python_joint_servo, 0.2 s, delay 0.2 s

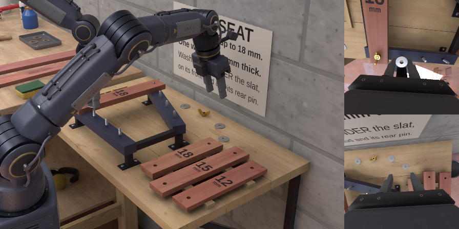R joints -6 51 12 53 -34 68 19, 675 -140 163, 26 1 -97, 4 -100 0, 48. L joints -36 24 -9 111 -17 55 41, 377 71 127, 0 0 -100, 5 -100 0, 33. Torso joints 520. Base. Camera -152 -1135 735, 50 74 -45, 83 -56 -1
right.servo_j([-0.110, 0.898, 0.211, 0.919, -0.591, 1.193, 0.325])
right.gripper.move(0.048)
left.servo_j([-0.630, 0.426, -0.165, 1.939, -0.297, 0.966, 0.718])
left.gripper.move(0.033)
torso.move(0.520)
base.move(0.000, 0.000, 0.000)

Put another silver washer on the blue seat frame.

right.servo_j([-0.153, 1.157, 0.185, 0.678, -0.616, 1.113, 0.325])
left.servo_j([-0.630, 0.425, -0.165, 1.939, -0.297, 0.967, 0.717])
left.gripper.move(0.030)
